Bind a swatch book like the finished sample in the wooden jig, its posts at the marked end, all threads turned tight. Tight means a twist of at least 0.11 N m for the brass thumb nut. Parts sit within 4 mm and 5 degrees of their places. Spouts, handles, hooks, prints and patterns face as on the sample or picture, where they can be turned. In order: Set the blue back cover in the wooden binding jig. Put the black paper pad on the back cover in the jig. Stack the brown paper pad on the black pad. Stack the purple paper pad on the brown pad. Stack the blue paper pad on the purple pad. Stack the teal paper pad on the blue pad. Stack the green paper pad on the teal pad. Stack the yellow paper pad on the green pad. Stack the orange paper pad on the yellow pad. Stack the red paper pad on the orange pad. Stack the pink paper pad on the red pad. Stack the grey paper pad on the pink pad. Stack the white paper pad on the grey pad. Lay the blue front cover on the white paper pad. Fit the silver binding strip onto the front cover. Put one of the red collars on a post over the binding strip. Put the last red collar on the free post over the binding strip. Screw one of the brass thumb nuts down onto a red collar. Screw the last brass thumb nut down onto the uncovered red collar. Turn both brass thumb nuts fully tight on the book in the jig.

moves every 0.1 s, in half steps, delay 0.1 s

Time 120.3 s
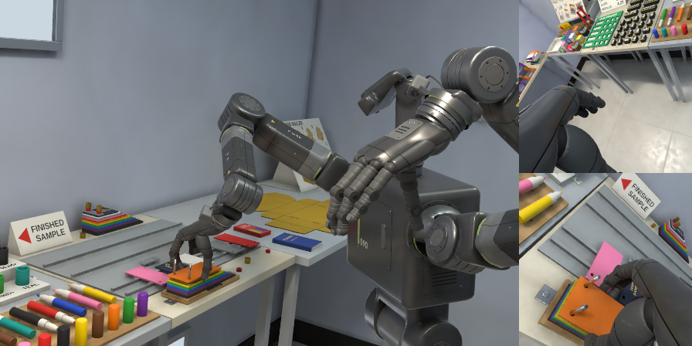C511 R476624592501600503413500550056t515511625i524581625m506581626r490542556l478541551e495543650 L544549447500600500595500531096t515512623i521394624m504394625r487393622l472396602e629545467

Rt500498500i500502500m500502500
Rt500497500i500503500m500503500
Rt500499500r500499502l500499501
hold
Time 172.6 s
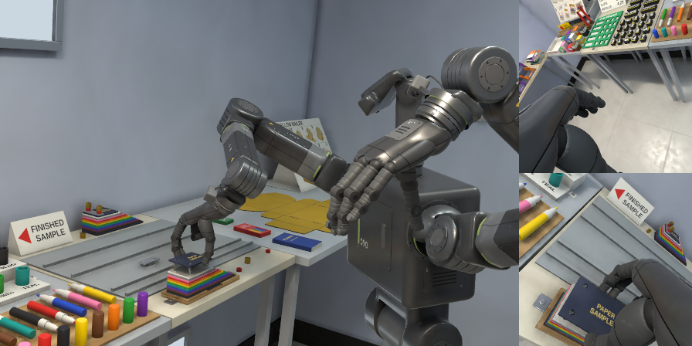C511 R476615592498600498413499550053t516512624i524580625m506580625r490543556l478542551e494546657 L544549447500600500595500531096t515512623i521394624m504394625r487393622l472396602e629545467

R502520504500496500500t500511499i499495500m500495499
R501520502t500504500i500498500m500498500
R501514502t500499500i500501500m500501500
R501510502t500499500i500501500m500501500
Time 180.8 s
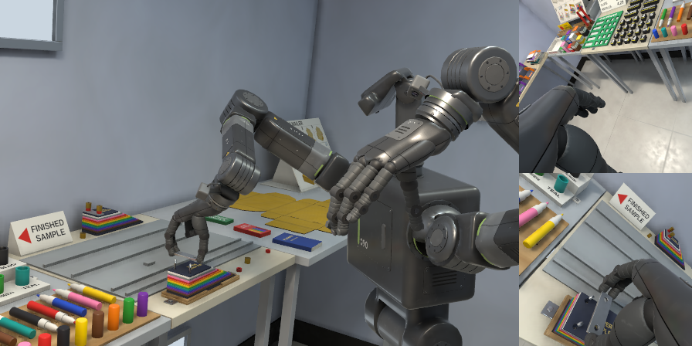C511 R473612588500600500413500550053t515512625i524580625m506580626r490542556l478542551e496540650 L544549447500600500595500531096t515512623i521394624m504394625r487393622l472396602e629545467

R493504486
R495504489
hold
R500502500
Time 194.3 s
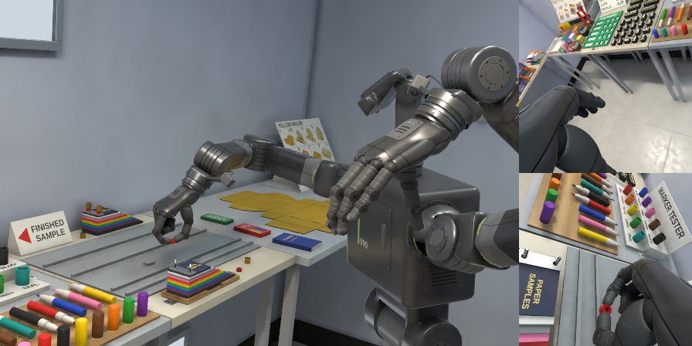C511 R463614604500600500418500442002t517534607i519558608m506545564r490541558l478541552e504570694 L544549448500600500595500531096t515512623i521394624m504394625r487393622l472396602e629545467

R521492407
R517502436
R510510466i500496497r500501500
hold
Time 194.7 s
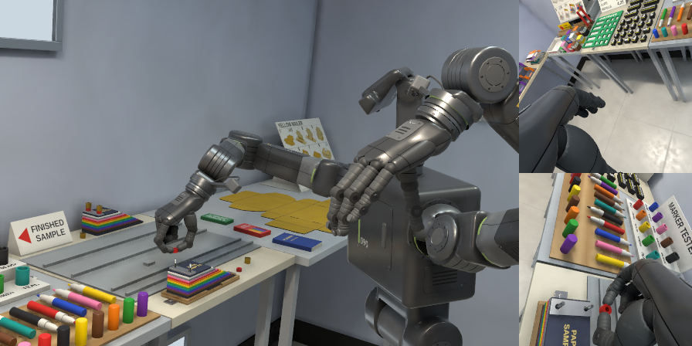C511 R466614589500600500418500442002t517534607i519558608m506545564r490542557l478541552e497568682 L544549447500600500595500531096t515512623i521394624m504394625r487393622l472396602e629545467

hold
hold
hold
hold
hold
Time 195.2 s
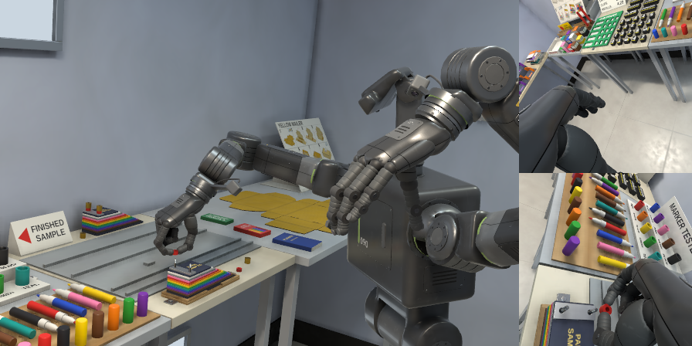C511 R466615588500600500418500442002t517534607i518558608m506545564r490542558l478541552e496568682 L544549447500600500595500531096t515512623i521394624m504394625r487393622l472396602e629545467

R502498504
hold
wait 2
R502504499498500505500
R504508494497500508500
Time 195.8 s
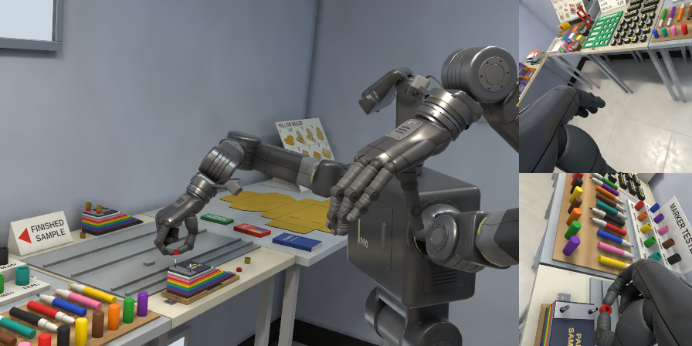C511 R466615588500600500418500442002t517534607i518558608m506545564r490542558l478541552e496568682 L544549447500600500595500531096t515512623i521394624m504394625r487393622l472396602e629545467

R504510496
R504508498
R501508502
R501506502
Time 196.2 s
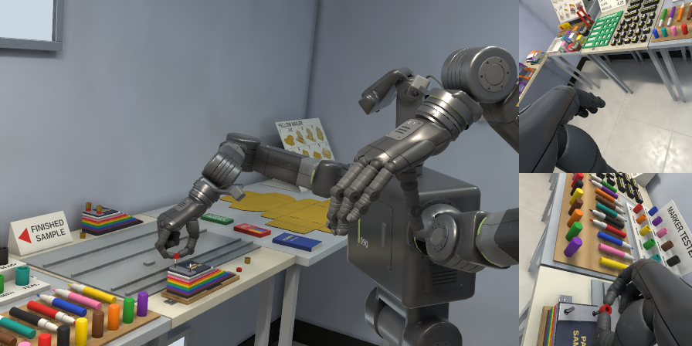C511 R467617587497600499418496442002t517534607i518558608m506545564r490542558l478541552e496569682 L544549447500600500595500531096t515512623i521394624m504394625r487393622l472396602e629545467

R501506502
R501506502
hold
hold
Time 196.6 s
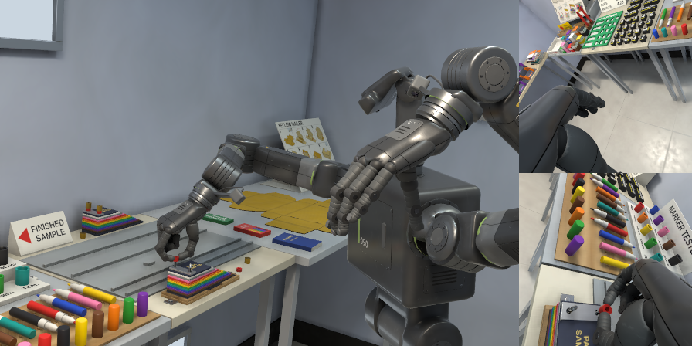C511 R467618587497600499418496442002t517534607i518558608m506545564r490542558l478541552e496570682 L544549447500600500595500531096t515512623i521394624m504394625r487393622l472396602e629545467

hold
R499502503
R499506503
R501510502
R501512502
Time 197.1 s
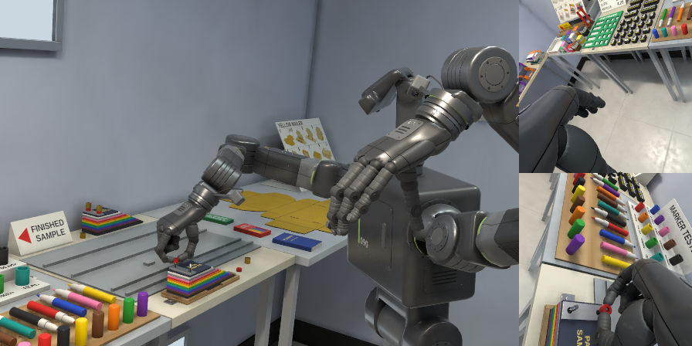C511 R467619587497600499418496442002t517534607i518558608m506545564r490542558l478541552e496571682 L544549447500600500595500531096t515512623i521394624m504394625r487393622l472396602e629545467

R501510502
R501506502t501502499i501497498
R501502502t500501500i500499500
Rt500499500i500501500
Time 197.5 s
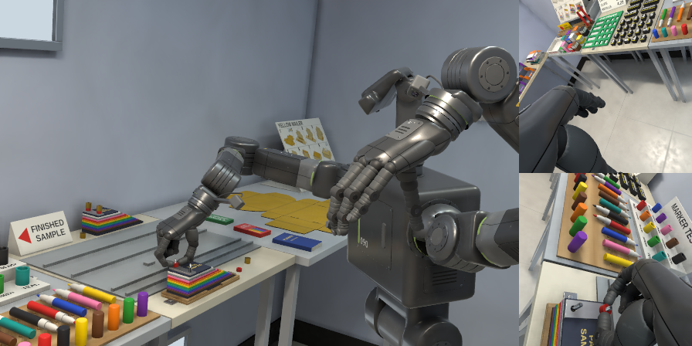C511 R467621587497600499418496442003t517534607i518558607m506545564r490542558l478541552e496572682 L544549447500600500595500531096t515512623i521394624m504394625r487393622l472396602e629545467

Rt500499500
Rt500498500i500502500
Rt500497500i500503500
Rt500494502i499506500m500500502r500500501l500500501
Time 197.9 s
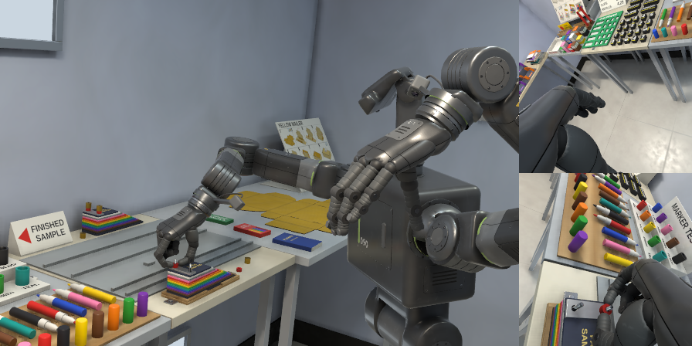C511 R467621587497600499418496442005t517532607i518560608m506545564r490542558l478541552e496572682 L544549447500600500595500531096t515512623i521394624m504394625r487393622l472396602e629545467

Rt500496500m500499505r500500503l500500503
Rm500499507r500500504
Rm500499507r500500504l501498505
Rt500501500m500500505r500500502
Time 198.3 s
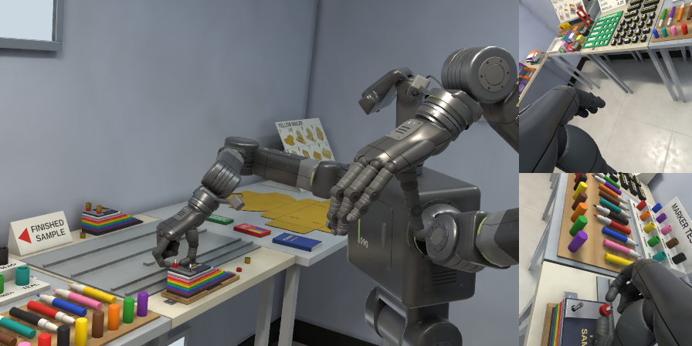C511 R467621587497600499418496442012t517528607i517565608m506543570r490542561l478541555e496572682 L544549447500600500595500531096t515512623i521394624m504394625r487393622l472396602e629545467

Rt500501500r500500502
Rr500500502l500500502
Rm500500501
hold
Rr500499501
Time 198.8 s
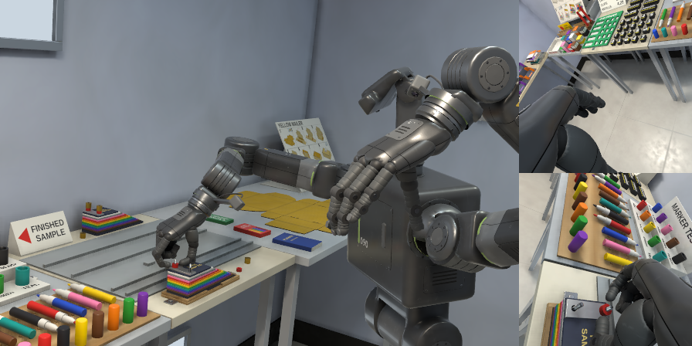C511 R467621587497600499418496442011t517529607i517565608m506543574r490542564l478539559e496572682 L544549447500600500595500531096t515512623i521394624m504394625r487393622l472396602e629545467

R500488504t500499500i500501500
R500466504r500499501e502482499
R503446505498494501500r500499501e507474510
R507438510500484500500e512470516
R514450520500474500500
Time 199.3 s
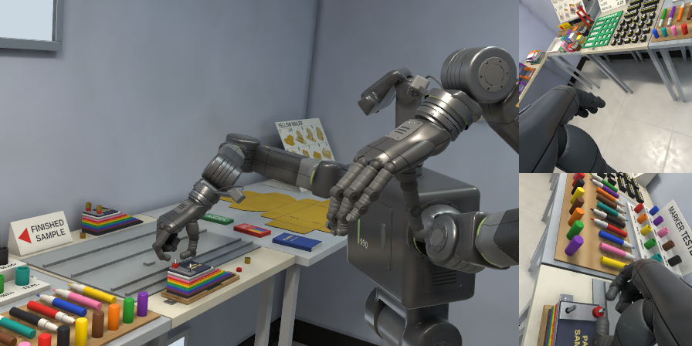C511 R467614588496600498420496440012t517528607i517566608m506543574r490541565l478539559e497567683 L544549447500600500595500531096t515512623i521394624m504394625r487393622l472396602e629546467

R523478533500466500500
R528504542500460500500
R528516544502460499500
R528516542502460499500
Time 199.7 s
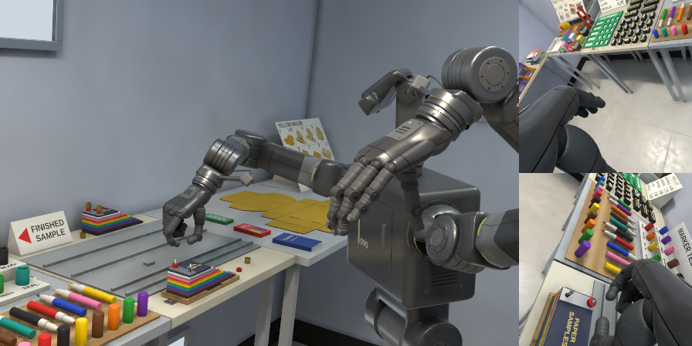C511 R471611594497600498437496423012t517528607i517566608m506543574r490540566l478539559e503569693 L544549448500600500595500531096t515512623i521394624m504394625r487393622l472396602e629545467

R528516538502460499500
R527516536500460500500
R527516536499460498500
R525514537501460497500
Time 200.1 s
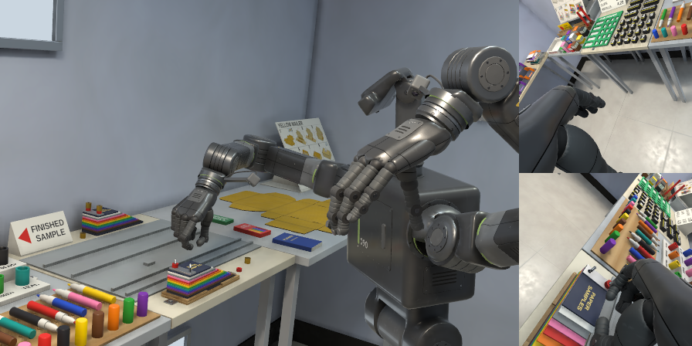C511 R477615601497600498461497408012t517528607i517566608m506543574r490540566l478539559e509573701 L544549447500600500595500531096t515512623i521394624m504394625r487393622l472396602e629545467

R524514535502460499500
R523514533500460500500
R523514533500458500500
R523514533502458499500
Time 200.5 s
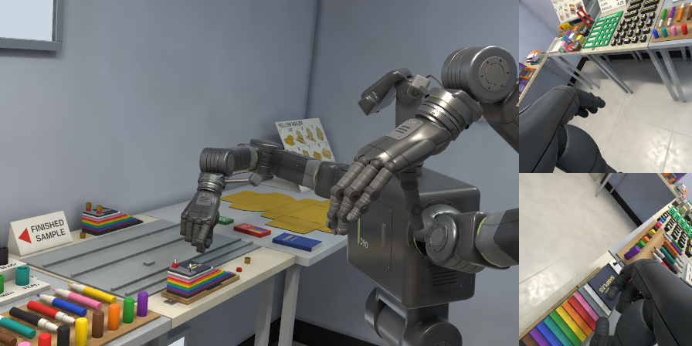C511 R482618608498600498487497401012t517528607i517566608m506543574r490540566l478539559e514576705 L544549448500600500595500531096t515512623i521394624m504394625r487393622l472396602e629545467

R523514533502460499500
R523514533502460499500
R524514535500460500500e511502508
R524514535500460500500e511500508
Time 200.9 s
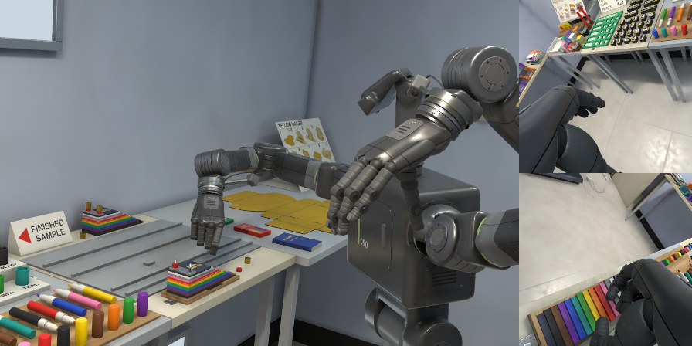C511 R487621615499600498516499401012t517528607i517566608m506543574r490540566l478539559e516577707 L544549448500600500595500531096t515512623i521394624m504394625r487393622l472396602e629546467

R524514535502460499500
R524516535502460499500
R525516537502460499500
R528516538502460499500
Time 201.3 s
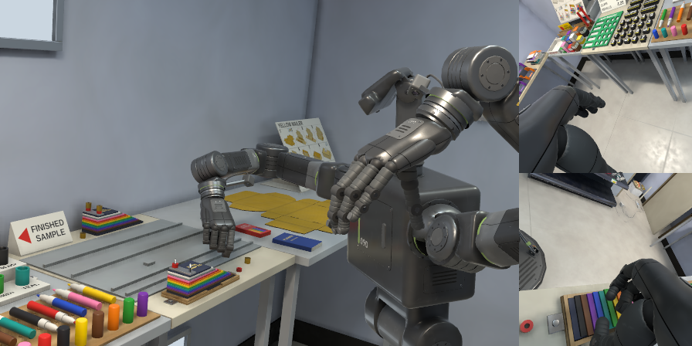C511 R492624622500600499543499410012t517528607i517566608m506543574r490540566l478539559e518578709 L544549448500600500595500531096t515512623i521394624m504394625r487393622l472396602e629545467

R529516541502460499500
R531520545502460499500
R536522549500460500500
R533526544500466500500
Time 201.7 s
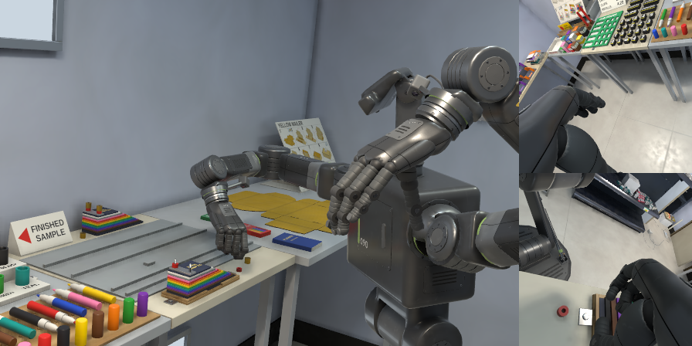C511 R498628630500600500566500425012t517528607i517566608m506543574r490540566l478539559e521579711 L544549448500600500595500531096t515512623i521394624m504394625r487393622l472396602e629545467

R523530533502476499500
R511526517502486499500
R504514507
R501504502
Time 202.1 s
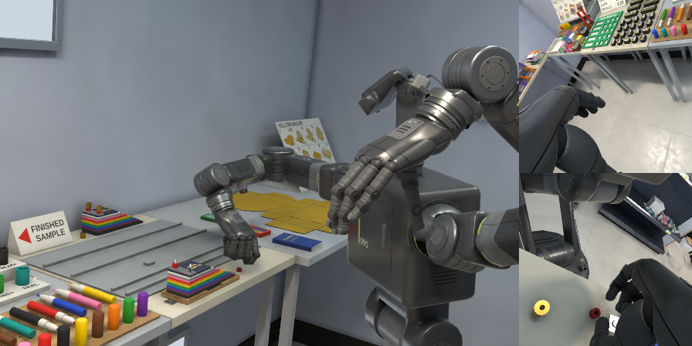C511 R502633636500600500577500436012t517528607i517566608m506543574r490540566l478539559e523580712 L544549448500600500595500531096t515512623i521394624m504394625r487393622l472396602e629545467

hold
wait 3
R499498498
hold
R497500499
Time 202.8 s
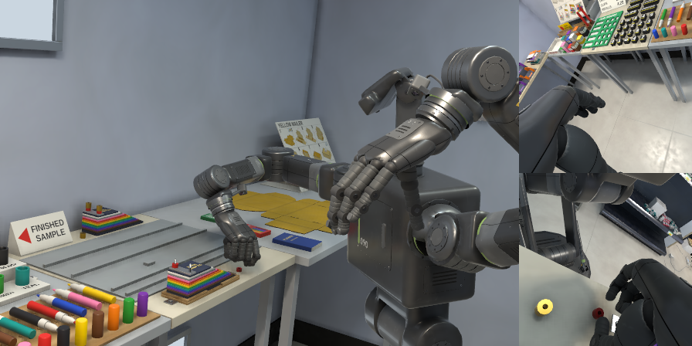C511 R502633636500600500577500436012t517528607i517566608m506543574r490540566l478539559e523580712 L544549448500600500595500531096t515512623i521394624m504394625r487393622l472396602e629545467

hold
hold
hold
R500510500
R498522501
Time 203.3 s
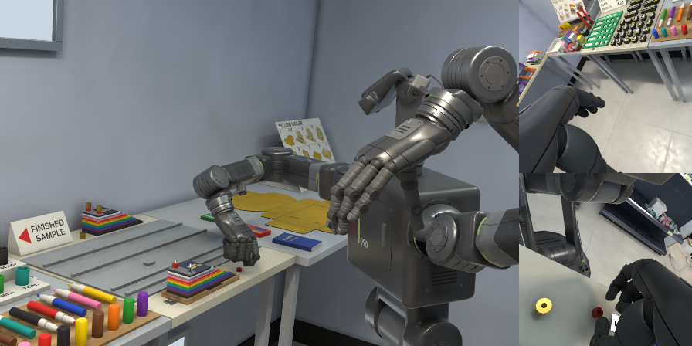C511 R502634636500600500577500436012t517528607i517566608m506543574r490540566l478539559e522580712 L544549448500600500595500531096t515512623i521394624m504394625r487393622l472396602e629545467

R499526503
R499522503
R500512500
hold
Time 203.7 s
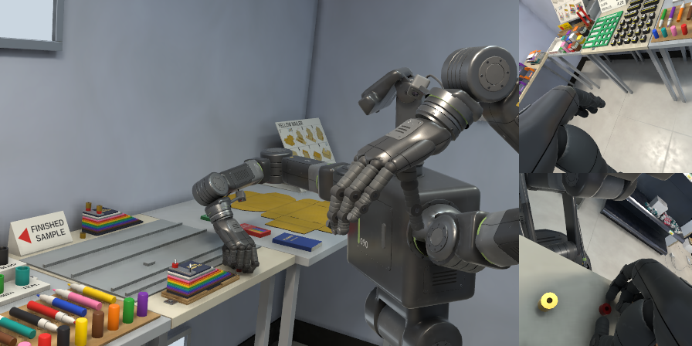C511 R502638636501600500577500436012t517528607i518566607m506543574r490540566l478539559e522581712 L544549448500600500595500531096t515512623i521394624m504394625r487393622l472396602e629545467

hold
Rt500503500i500498501
Rt500505500i500495501
Ri500495500
Ri500495500
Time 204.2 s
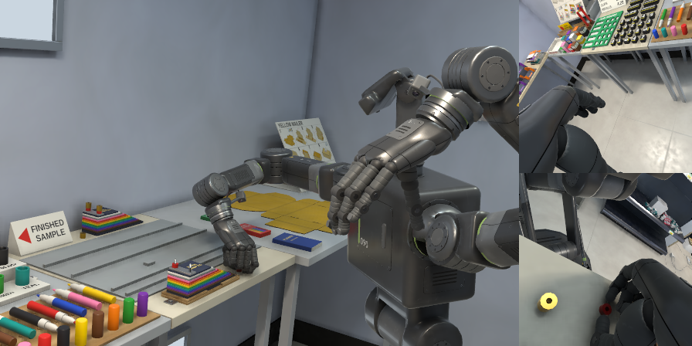C511 R502638636500600500577500436006t517532607i518562608m506543574r490540566l478539559e522581712 L544549448500600500595500531096t515512623i521394624m504394625r487393622l472396602e629545467

Rt500502500i500495500
hold
Rt500502500i500495500
Rt500499499i500499499
Rt501502498i501498498m500500497r500500498l501500498
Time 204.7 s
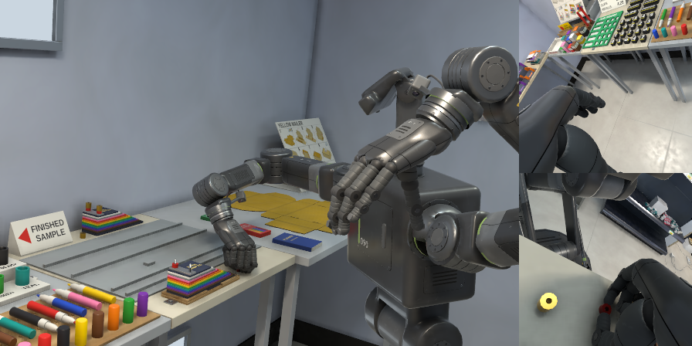C511 R502638636500600500577500436003t517533607i518558608m506543574r490540566l478539559e522581712 L544549448500600500595500531096t515512623i521394624m504394625r487393622l472396602e629545467

Rr500500497
Rt501504498i501497499m500500497l501500497
Rt500503499m500500497r500500497
R500496500m500500497r500500497l500500498
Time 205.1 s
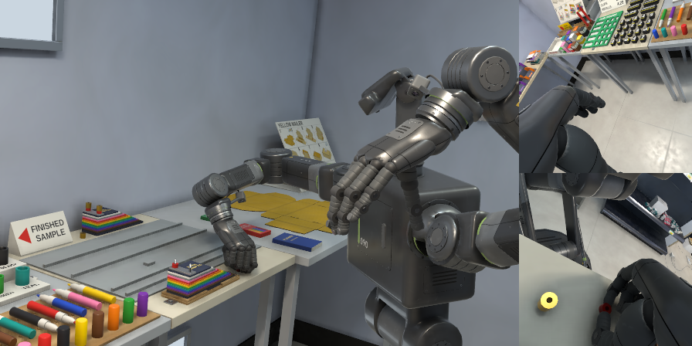C511 R502639636500600500577500436002t518534605i519558607m506543571r490540563l479539557e522581712 L544549448500600500595500531096t515512623i521394624m504394625r487393622l472396602e629545467

R500480500i500496499m500500497l500500498
R498462496500502500500m500500497r500500497l500501498
R488444479500506500500e483482488
R475438454500510500500t500503499m500500497r500501498l500501498
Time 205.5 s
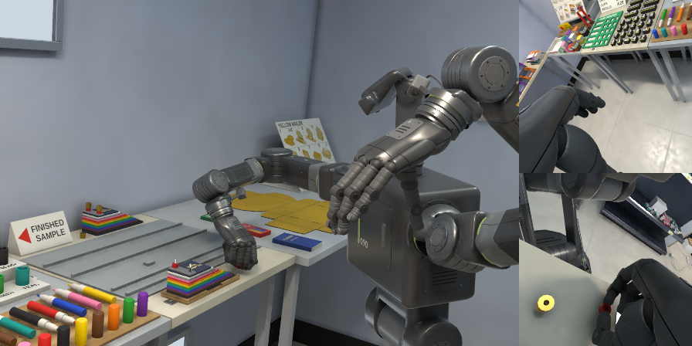C511 R502634635501600500576500435002t518534606i518558608m507544567r490540560l479540554e521580711 L544549448500600500595500531096t515512623i521394624m504394625r487393622l472396602e629545467

R464448431500514500500
R457464417500516500500
R453472409500518500500i501496498m500501499r500501499l500501499
R453472409500518500500
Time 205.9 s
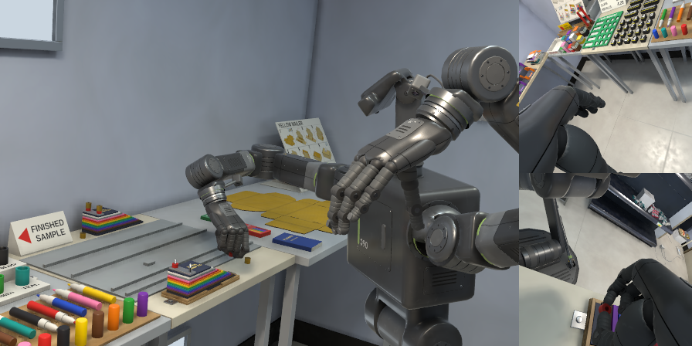C511 R494624621501600501570500428002t518534606i518558608m507544565r490541558l478541553e509578701 L544549448500600500595500531096t515512623i521394624m504394625r487393622l472396602e629546467

R455472409498518501500
R455472409498518501500
R453472409499518503500e453480427
R454472411501518502500
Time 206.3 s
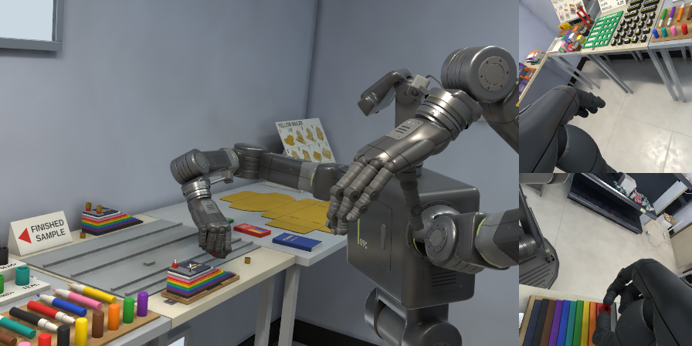C511 R485619602501600500560500420002t518534606i519558608m507544564r490542558l478542552e498575687 L544549448500600500595500531096t515512623i521394624m504394625r487393622l472396602e629545467

R455472413498516501500
R459476418498512501500
R470488439498508501500
R481500462
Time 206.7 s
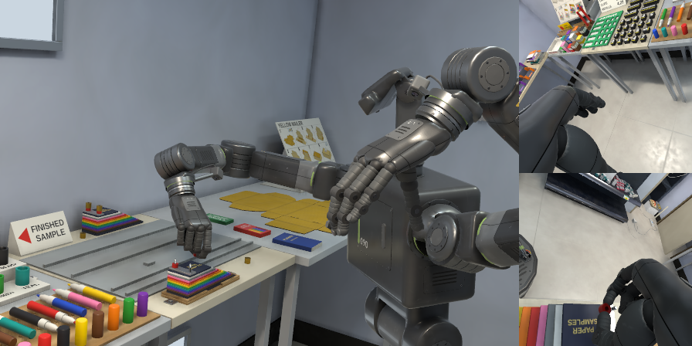C511 R476614584501600500552500414002t518534606i519558608m507544564r490542558l478542552e491573672 L544549447500600500595500531096t515512623i521394624m504394625r487393622l472396602e629545467

R491504487
R497502499499502503500
hold
hold
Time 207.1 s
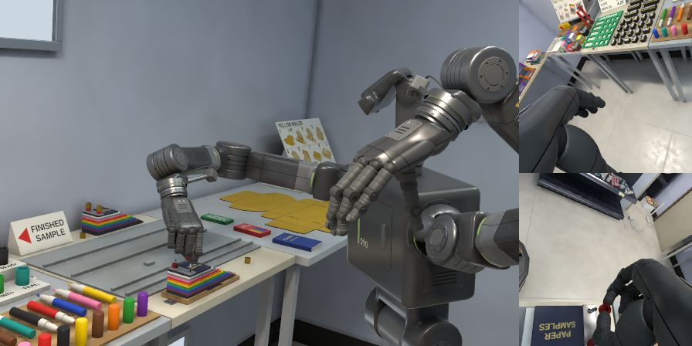C511 R474615581500600500550500413002t518534606i519558608m507544564r490542558l478542552e491573670 L544549447500600500595500531096t515512623i521394624m504394625r487393622l472396602e629545467

R501498502
hold
hold
R502498504
hold
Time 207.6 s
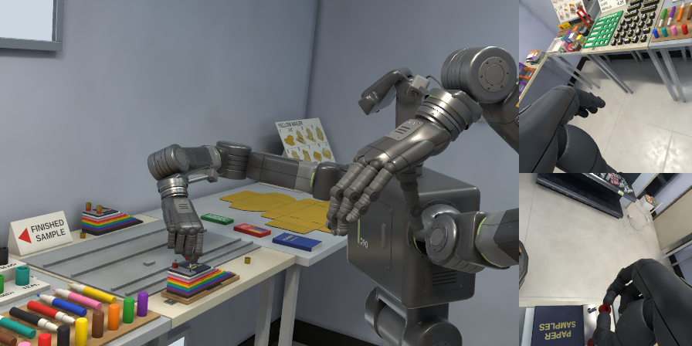C511 R474615581500600500550500413002t518534606i519558608m507544564r490542558l478542552e491573670 L544549447500600500595500531096t515512623i521394624m504394625r487393622l472396602e629545467

hold
R502498504
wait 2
R506502504492500497500
R510508506485500496500
R509510505486500498500e507514523
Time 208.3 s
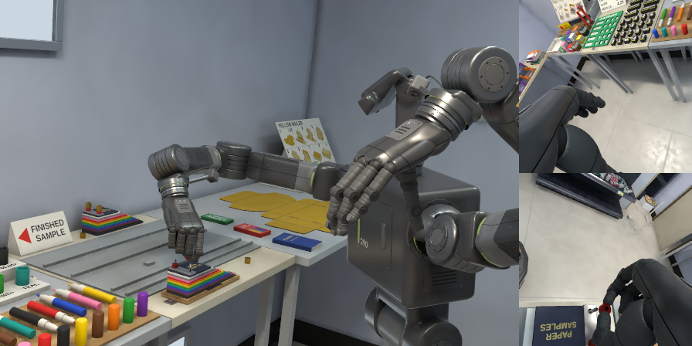C511 R475615581501600497550497413002t518534606i519558608m507544564r490542558l478542552e492575673 L544549447500600500595500531096t515512623i521394624m504394625r487393622l472396602e629545467

R504508503e503504510
R503506501
R501506502
R501506502
